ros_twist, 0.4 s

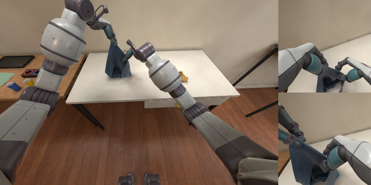R 848 72 324, 21 70 -68, 95 -30 -1, 9, tips 21 43 153, 30 73 155, 6 73 154. L 853 132 439, 0 -31 -95, -100 0 0, 0, tips 22 -50 154, 31 -66 155, 8 -63 154. Base. Camera 191 -4 748, 60 -3 -80, -5 -100 0

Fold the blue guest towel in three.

right_twist: {linear: {x: -0.016, y: -0.013, z: -0.011}, angular: {x: 0.00, y: 0.00, z: 0.00}}
right_gripper: {position: 0.009}
right_thumb: {thumb_x: 0.000, thumb_y: 0.000, thumb_z: 0.000}
right_index: {index_x: 0.000, index_y: 0.000, index_z: 0.000}
right_middle: {middle_x: 0.000, middle_y: 0.000, middle_z: 0.000}
left_twist: {linear: {x: -0.010, y: 0.075, z: 0.165}, angular: {x: 0.48, y: 0.00, z: -0.02}}
left_gripper: {position: 0.000}
left_thumb: {thumb_x: 0.000, thumb_y: 0.000, thumb_z: 0.000}
left_index: {index_x: 0.000, index_y: 0.000, index_z: 0.000}
left_middle: {middle_x: 0.000, middle_y: 0.000, middle_z: 0.000}
cmd_vel: {linear: {x: 0.000, y: 0.000}, angular: {z: 0.000}}
